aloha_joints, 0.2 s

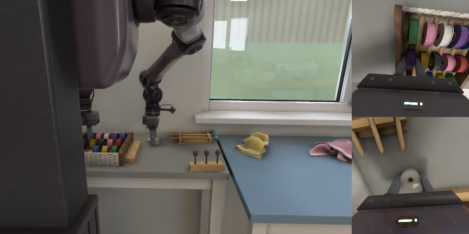R joints 78 11 -120 53 -57 9 48, 567 -130 14, 0 0 -100, -100 1 0, 51. L joints 88 27 -124 93 -55 -4 -25, 450 132 51, 0 0 -100, -1 -100 0, 24. Torso joints 800. Camera -468 -228 411, 96 0 -27, 0 -100 1
[1.534, 0.465, -2.160, 1.628, -0.964, -0.071, -0.431, 0.22, 1.367, 0.200, -2.098, 0.926, -0.989, 0.158, 0.843, 0.46, 0.800]

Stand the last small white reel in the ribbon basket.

[1.567, 0.482, -2.143, 1.667, -0.991, -0.061, -0.414, 0.22, 1.410, 0.236, -2.122, 1.008, -0.962, 0.175, 0.883, 0.37, 0.799]
